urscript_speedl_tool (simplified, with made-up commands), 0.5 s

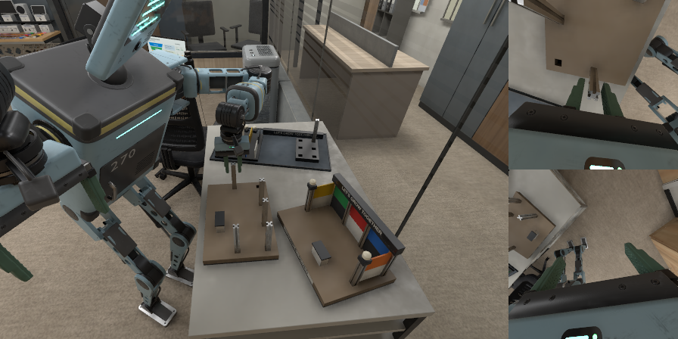R -263 305 226, 1 100 1, -41 1 -91, 110. L -69 583 715, 0 100 -1, -100 0 -9, 32. Base. Camera 699, 0 63 77, 100 -1 0

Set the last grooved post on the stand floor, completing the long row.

right: speedl(in_tool([0.000, 0.000, 0.000, 0.00, 0.00, 0.00]), a=5)
right: rq_move(0)
left: speedl(in_tool([-0.034, -0.047, -0.097, 0.00, -0.01, 0.02]), a=5)
left: rq_move(175)
set_base([0.000, 0.000, 0.000])
